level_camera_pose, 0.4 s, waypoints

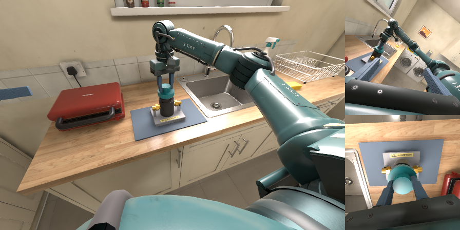R -30 283 494, -1 100 -1, -86 -1 -51, 43. L -307 126 192, 88 7 47, 46 -37 -81, 110. Camera 462, 0 67 74, 100 0 0
R492571374499600499414499449043 L423532298588507547546463419110

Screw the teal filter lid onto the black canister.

R493572373498600503414500449032
